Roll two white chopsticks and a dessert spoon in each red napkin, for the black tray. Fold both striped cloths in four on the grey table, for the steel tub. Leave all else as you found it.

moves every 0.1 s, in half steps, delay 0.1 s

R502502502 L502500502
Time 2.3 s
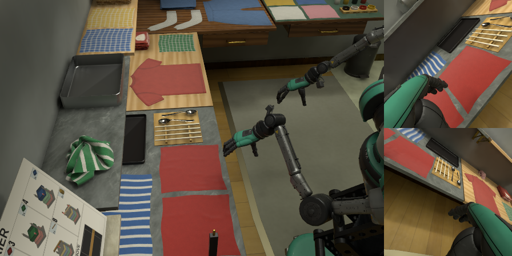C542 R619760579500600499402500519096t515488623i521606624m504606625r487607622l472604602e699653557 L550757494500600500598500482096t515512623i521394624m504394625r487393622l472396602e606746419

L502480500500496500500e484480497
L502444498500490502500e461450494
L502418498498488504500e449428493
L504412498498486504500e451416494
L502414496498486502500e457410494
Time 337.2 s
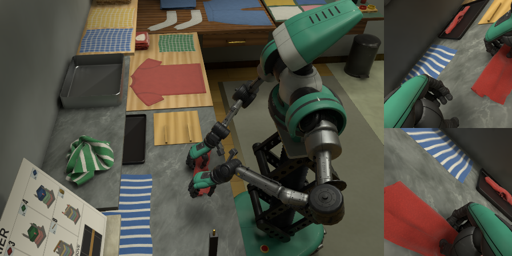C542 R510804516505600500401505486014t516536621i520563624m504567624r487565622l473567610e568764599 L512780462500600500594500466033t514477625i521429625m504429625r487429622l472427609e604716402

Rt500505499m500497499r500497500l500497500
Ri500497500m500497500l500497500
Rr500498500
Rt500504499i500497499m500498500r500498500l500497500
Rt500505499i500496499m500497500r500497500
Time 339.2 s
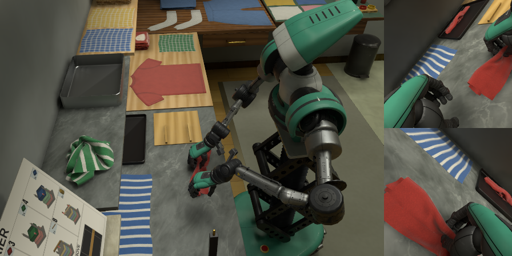C542 R510803516505600500401505486000t516542622i521557624m504557624r487556622l472558610e568764599 L512780462500600500594500466033t514477625i521429625m504429625r487429622l472427609e604716402

R504500500
R504490500l500498500
R502482500
R502478500t500508497i499494498
R502478500
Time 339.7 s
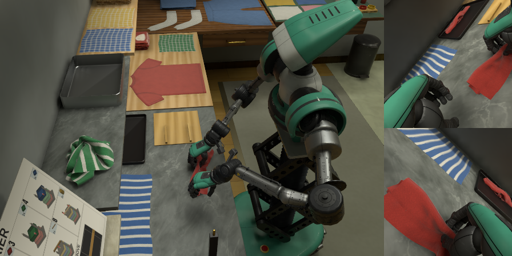C542 R510801516505600500401505486000t516543622i521557624m504557624r487555622l472557610e568764599 L512780462500600500594500466033t514477625i521429625m504429625r487429622l472427609e604716402

R502476500
R502476500
R502476500i500493498
R502478500m500499499
R502478500l500499500
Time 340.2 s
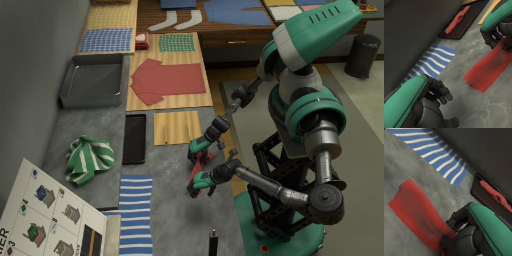C542 R510794516505600500401505486000t516543622i521557625m504556624r487555622l472557610e566763598 L512780462500600500594500466033t514477625i521429625m504429625r487429622l472427609e604716402

R504478500m500499500
R504478502
R502484502
hold
R502498500r500499499
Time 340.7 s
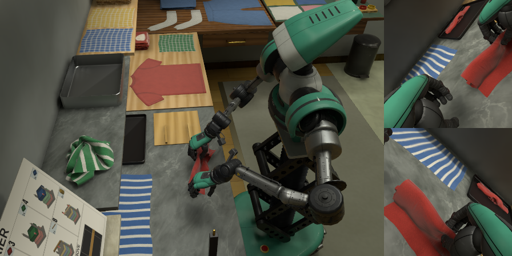C542 R510789516505600500401505486000t516543622i521557625m504556624r487555622l472556610e565763597 L512780462500600500594500466033t514477625i521429625m504429625r487429622l472427609e604716402

R502500500
hold
hold
hold
hold
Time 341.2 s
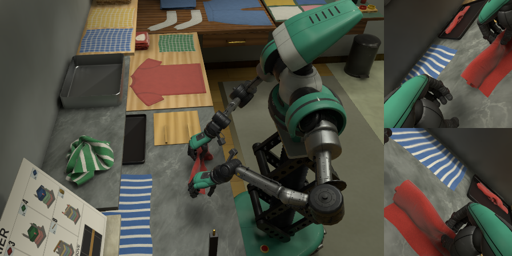C542 R510789516505600500401505486000t516543622i521557625m504556624r487554622l472556610e565763597 L512780462500600500594500466033t514477625i521429625m504429625r487429622l472427609e604716402

hold
hold
hold
hold
R493486509500498504500
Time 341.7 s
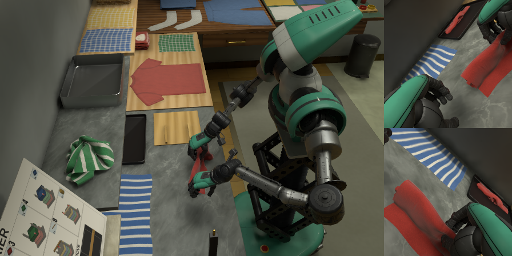C542 R510789516505600500401505486000t516543622i521557625m504556624r487554622l472556610e565763597 L512780462500600500594500466033t514477625i521429625m504429625r487429622l472427609e604716402

R481474516499494508500
R476468518499490508500
R478468518499490506500e478480518
R478466518499490508500
R478468518499490508500
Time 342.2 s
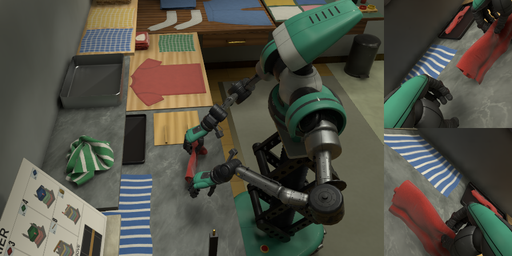C542 R504782520499600500402499479000t516543622i521557625m504556624r487554622l472556610e563760601 L512780462500600500594500466033t514477625i521429625m504429625r487429622l472427609e604716402

R474478522499492506500
R469488529499494506500
R469494531497494506500
R469494531497494506500
R469494531499494506500
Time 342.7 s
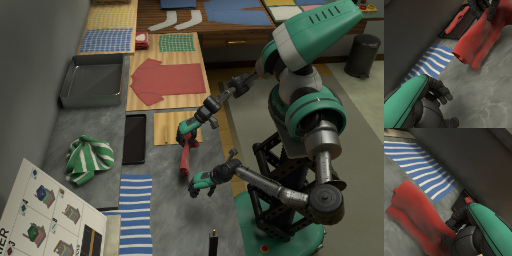C542 R495777527493600497404492472000t516543622i521557625m504556624r487554622l472556610e562756610 L512780462500600500594500466033t514477625i521429625m504429625r487429622l472427609e604716402

R467492531499494506500
R469492531499494506500
R469494531499494506500
R469494531499494506500
R470494529499494506500
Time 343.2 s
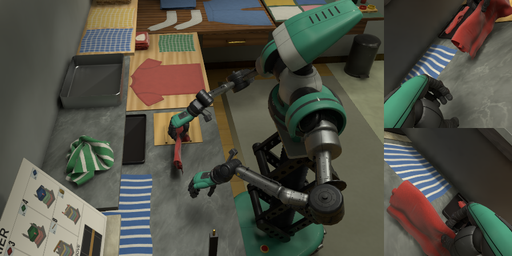C542 R486776534488599496406488467000t516543622i521557625m504556624r487554622l472556610e562753615 L512780462500600500594500466033t514477625i521429625m504429625r487429622l472427609e604716402

R484496520498496504500
hold
hold
hold
hold
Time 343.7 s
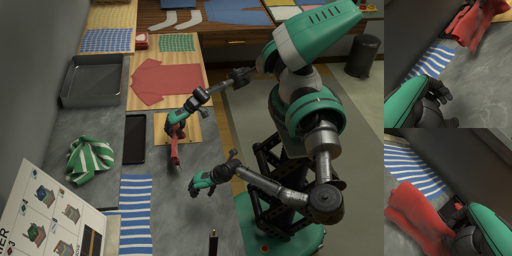C542 R483775537486599495407485465000t516543622i521557625m504556624r487554622l472556610e562752618 L512780462500600500594500466033t514477625i521429625m504429625r487429622l472427609e604716402

hold
R504502500
hold
hold
hold
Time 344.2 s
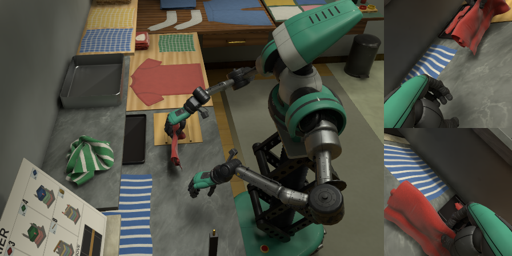C542 R483775537486599495407485465000t516543622i521557625m504556624r487554622l472556610e562752618 L512780462500600500594500466033t514477625i521429625m504429625r487429622l472427609e604716402

hold
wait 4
B502500500
B504500500
R502502500 B505500500
B506500500
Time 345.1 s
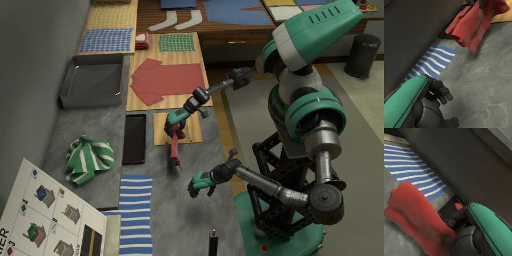C542 R482775537486599495407485465000t516543622i521557625m504556624r487554622l472556610e561752618 L512780462500600500594500466033t514477625i521429625m504429625r487429622l472427609e603716401

B507500500
B508500500
B509500500
B510500500
B510500500
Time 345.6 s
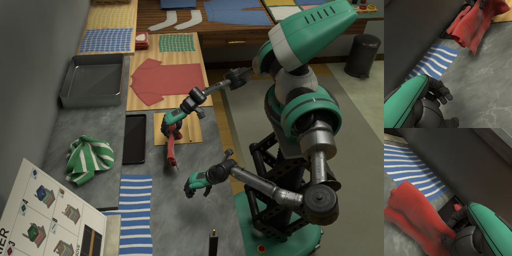C542 R478775537486599495407485465000t516543622i521557625m504556624r487554622l472556610e557752617 L507780462500600500594500466033t514477625i521429625m504429625r487429622l472427609e598716401

B510501500
B511501500
B511500500
B510500500
B510500500
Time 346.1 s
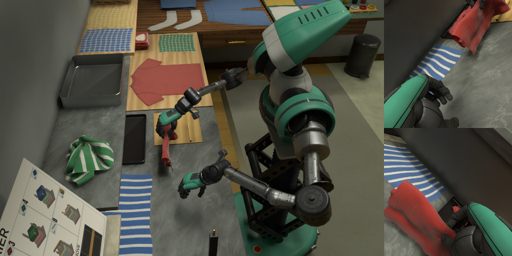C542 R472775536486599495407485465000t516543622i521557625m504556624r487554622l472556610e551752616 L501780461500600500594500466033t514477625i521429625m504429625r487429622l472427609e593716400

B509500500
B508500500
B507500500
B507500500
B505500500
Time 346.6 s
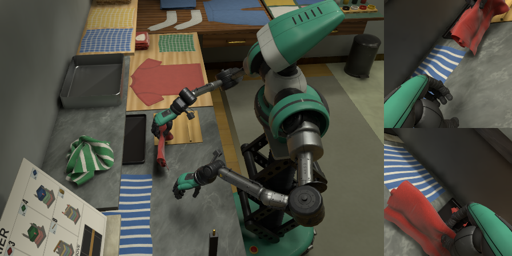C542 R468775536486599495407485465000t516543622i521557625m504556624r487554622l472556610e547752616 L497780461500600500594500466033t514477625i521429625m504429625r487429622l472427609e589716400

B504500500
hold
hold
B501500500
B504500499
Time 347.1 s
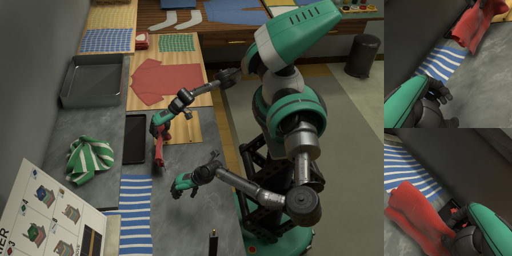C542 R466775535486599495407485465000t516543622i521557625m504556624r487554622l472556610e546752616 L496780460500600500594500466033t514477625i521429625m504429625r487429622l472427609e587716400

B506500499
B508500500
B509500501
B510501500
B509501500
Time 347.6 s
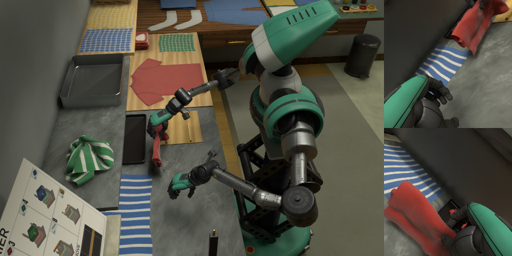C542 R463775535486599495407485465000t516543622i521557625m504556624r487554622l472556610e542752616 L492780460500600500594500466033t514477625i521429625m504429625r487429622l472427609e584716400

B508500500
B507500500
B506500500
hold
hold
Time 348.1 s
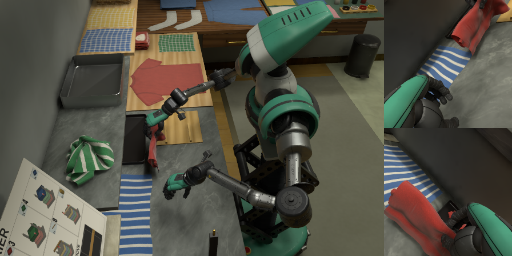C542 R459775535486599495407485465000t516543622i521557625m504556624r487554622l472556610e538752615 L488780460500600500594500466033t514477625i521429625m504429625r487429622l472427609e580716399

hold
hold
hold
hold
L504502502
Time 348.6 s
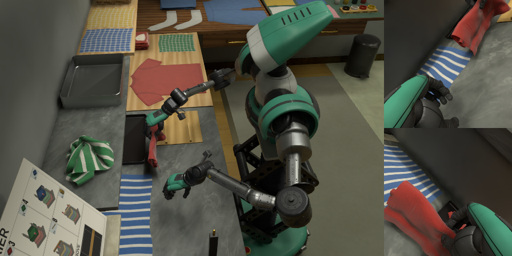C542 R459775535486599495407485465000t516543622i521557625m504556624r487554622l472556610e538752615 L488780460500600500594500466033t514477625i521429625m504429625r487429622l472427609e580716399

hold
L504500500
hold
hold
hold
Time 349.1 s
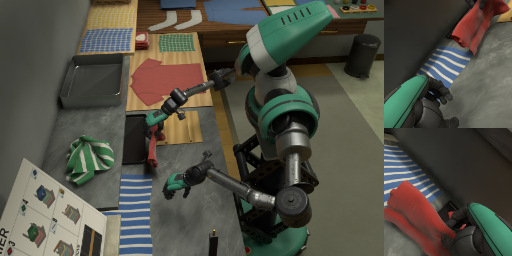C542 R459775535486599495407485465000t516543622i521557625m504556624r487554622l472556610e538752615 L488780460500600500594500466033t514477625i521429625m504429625r487429622l472427609e580716399

hold
R486498523498500502500
R468498545499500506500
R459498556499500508500
R459498556497500508500
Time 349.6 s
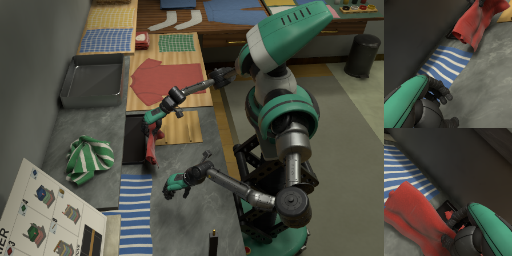C542 R455775539484599494408483465000t516543622i521557625m504556624r487554622l472556610e539751618 L488780460500600500594500466033t514477625i521429625m504429625r487429622l472427609e580716399

R459498556497500506500
R461498556497500506500 L504502500
R461496556497500508500
R461498554499500508500
R461498554499500508500
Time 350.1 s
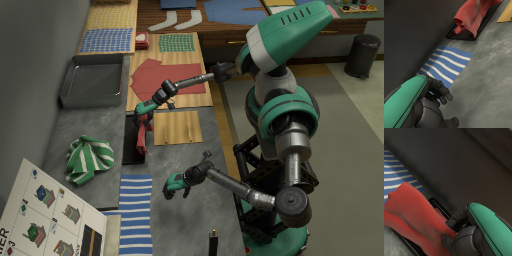C542 R442774555478597491409476465000t516543622i521557625m504556624r487554622l472556610e541746625 L488780460500600500594500466033t514477625i521429625m504429625r487429622l472427609e580716399

R461498552497500506500
R463502536497500506500
R463504517499500506500
R464506505499500506500
R464504503499500506500
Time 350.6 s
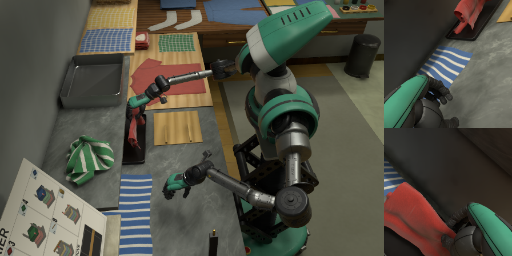C542 R431775564473596489411471466000t516543622i521557625m504556624r487554622l472556610e539744625 L488780460500600500594500466033t514477625i521429625m504429625r487429622l472427609e580716399

R466506505499500506500
R466504505497500506500
R465504507497500506500
R464504505499500506500
R466506505499502506500
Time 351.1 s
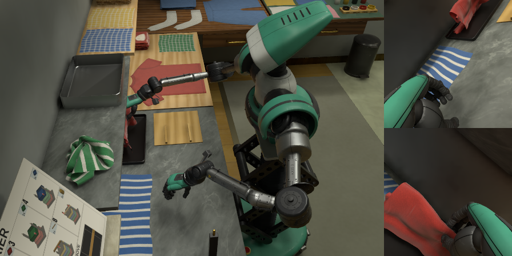C542 R420776565468594487413465466000t516543622i521557625m504556624r487554622l472556610e534744620 L488780460500600500594500466033t514477625i521429625m504429625r487429622l472427609e580716399

R468504505499502506500
R482502504
hold
hold
R506500501
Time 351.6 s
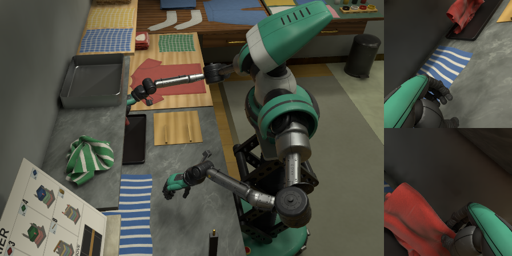C542 R414777566465593487413463467000t516543622i521557625m504556624r487554622l472556610e531744617 L488780460500600500594500466033t514477625i521429625m504429625r487429622l472427609e580716399

hold
hold
hold
hold
hold
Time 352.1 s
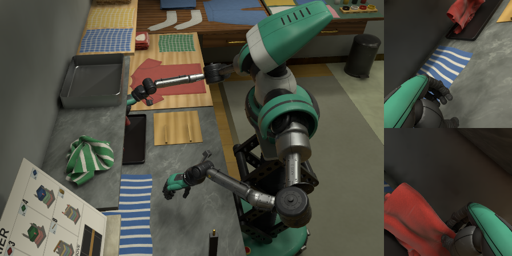C542 R414777566465593487413463467000t516543622i521557625m504556624r487554622l472556610e531744617 L488780460500600500594500466033t514477625i521429625m504429625r487429622l472427609e580716399

hold
hold
R504508500
R502516500500500498500
R502522498500500496500
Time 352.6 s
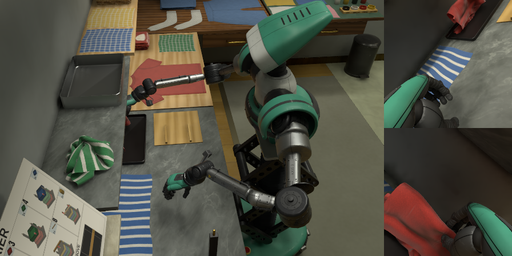C542 R414779566466593487413463467000t516543622i521557625m504556624r487554622l472556610e531744617 L488780460500600500594500466033t514477625i521429625m504429625r487429622l472427609e580716399

R502520498502500496500
R504520498
R504518498502500498500
R504520498
R504518500502500496500
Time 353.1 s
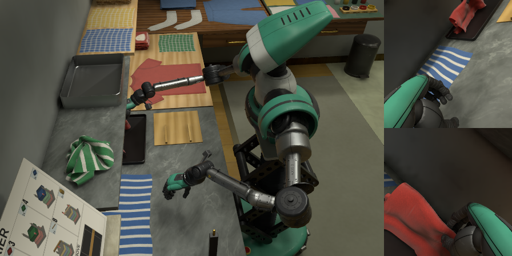C542 R413783565468594488412466466000t516543622i521557625m504556624r487554622l472556610e530745615 L488780460500600500594500466033t514477625i521429625m504429625r487429622l472427609e580716399

R512516501501500494500
R518512500501500494500
R520510502501500494500
R520510502503500494500
R522510502503500494500
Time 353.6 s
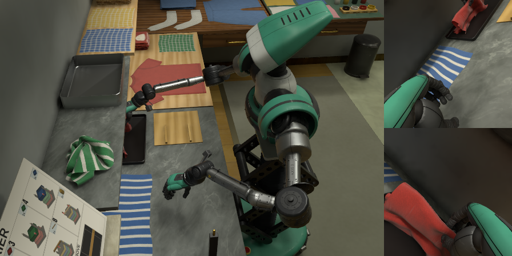C542 R416787566473596490411471466000t516543622i521557625m504556624r487554622l472556610e531745615 L488780460500600500594500466033t514477625i521429625m504429625r487429622l472427609e580716399

R522510502501500494500
R520510502501500494500
R520508502503500494500
R522508502503500492500
R524508502503500492500
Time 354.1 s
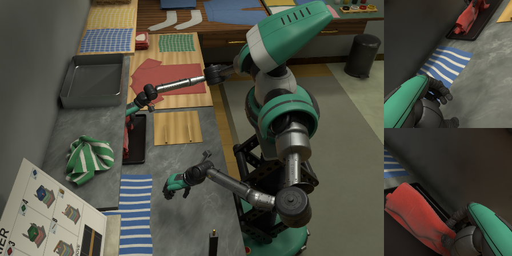C542 R421790566479598492409478465000t516543622i521557625m504556624r487554622l472556610e532745616 L488780460500600500594500466033t514477625i521429625m504429625r487429622l472427609e580716399

R526510502503500492500e489492493
R526510504503500492500
R526508504503500492500
R526510502503500490500
R522510502503500490500
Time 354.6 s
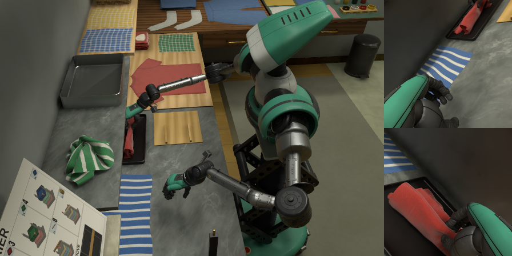C542 R427793567487599495408486464000t516543622i521557625m504556624r487554622l472556610e533745619 L488780460500600500594500466033t514477625i521429625m504429625r487429622l472427609e580715399

R520510502503500490500
R520512500505500489500
R518510500505500489500
R512506501
hold
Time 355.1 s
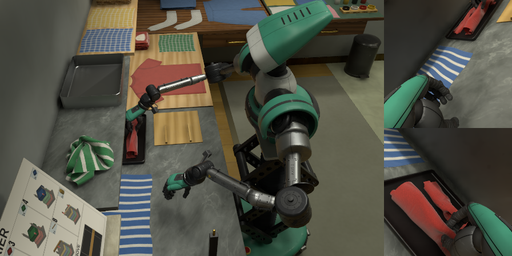C542 R431795567496600499407496464000t516543622i521557625m504556624r487554622l472556610e533744619 L488780460500600500594500466033t514477625i521429625m504429625r487429622l472427609e580716399

hold
hold
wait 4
R502502500500500498500
R500506500
R498508500502500496500
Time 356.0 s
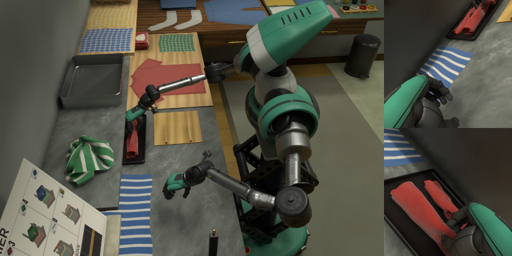C542 R431796567498600499407497464000t516543622i521557625m504556624r487554622l472556610e533744618 L488780460500600500594500466033t514477625i521429625m504429625r487429622l472427609e580715399

R498510500
R500510498502500496500
R500510498
R498510500502500496500
R500510500
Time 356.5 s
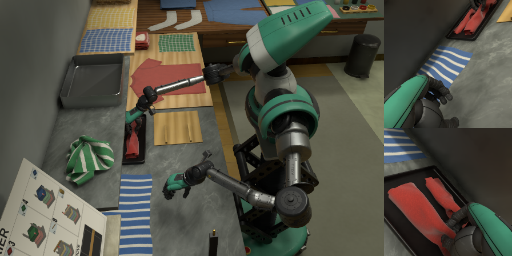C542 R430799567501600500407501464000t516543622i521557625m504556624r487554622l472556610e531744616 L488780460500600500594500466033t514477625i521429625m504429625r487429622l472427609e580715399

R500510500502500498500
R500510500502502498500
R500510500
R500510500502500498500
R500510500
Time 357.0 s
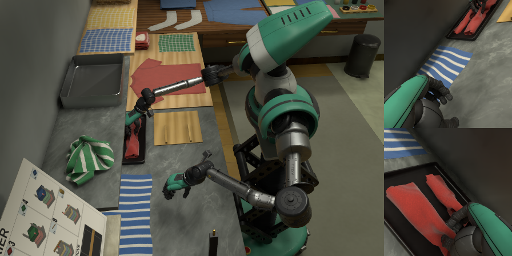C542 R429802567503600502407504464000t516543622i521557625m504556624r487554622l472556610e529744613 L488780460500600500594500466033t514477625i521429625m504429625r487429622l472427609e580715399

R502506500500500498500
R504504502
hold
hold
Rt501507498
R504500502t500501500i500498499m500501500r500503500l500503500
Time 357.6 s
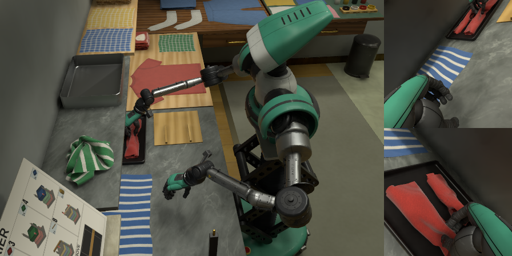C542 R428802567505600502407505464000t516543622i521557625m504556624r487554622l472556610e528744612 L488780460500600500594500466033t514477625i521429625m504429625r487429622l472427609e580715399

Rt499490502i500505500m500507501r500509500l499509500
R504500502500500502500t499490502m500505501r501507500l500507500
Rt499484502i500511501m500509501r501510500l500509500
R504498502t500490501i500505501m500503500r500503500l501504499
Rt500491500i500507500m500507500r500507500l500508499
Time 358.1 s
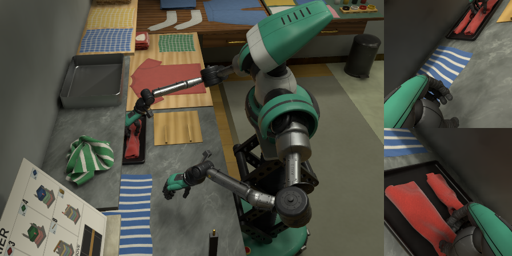C542 R429802567504600502407504464019t515530624i521564625m504564625r488564622l472565610e528744612 L488780460500600500594500466033t514477625i521429625m504429625r487429622l472427609e580716399

R504496500498500502500t500495500i500505500m500506500r500506500l500507500
R504498500
hold
hold
hold
R506486499498500504500t500498500i500501500m500501500r500501500l500501500
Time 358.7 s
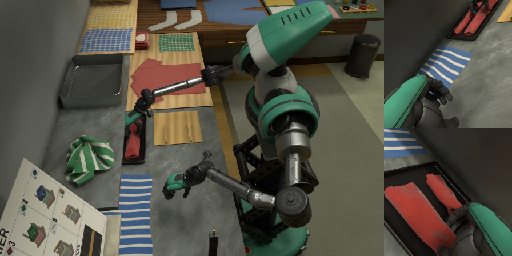C542 R428802567503600501407503464032t515524624i521570625m504571625r488571622l472573610e529744613 L488780460500600500594500466033t514477625i521429625m504429625r487429622l472427609e580715399

R508472501499500508500t500497500i500503500m500503500r500503500l500503500
R510466503497500508500
R510468501497500508500t500497500i500503500m500503500r500503500l500503500
R508468501497500508500
R510468501497500508500t501497500i500502500m500502500r500502500l500502500
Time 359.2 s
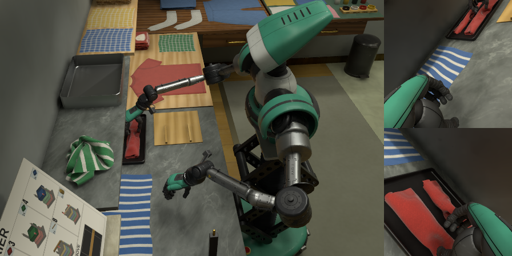C542 R429795567497600499407496464038t514520624i521574625m504574625r488574622l472576610e532744618 L488780460500600500594500466033t514477625i521429625m504429625r487429622l472427609e580715399

R526472496497502506500
R543476492498502504500t500497500i500502500m500502500r500502500l500502500
R551478487498502502500i500502500r500502500
R551476487t500498500i500503500m500503500r500503500l500503500
R551478489500502502500m500502500
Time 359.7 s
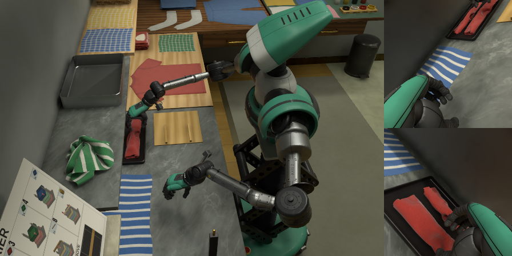C542 R438787565492600497407491465044t515517624i521576625m504576625r488577622l472579610e538744624 L488780460500600500594500466033t514477625i521429625m504429625r487429622l472427609e580715399

R551478489500502502500t500498500i500502500m500503500r500502500l500503500
R551478487t500498500
R547480490498502500500i500501500m500501500r500501500e505496510
R532488493
R514496499500502500500
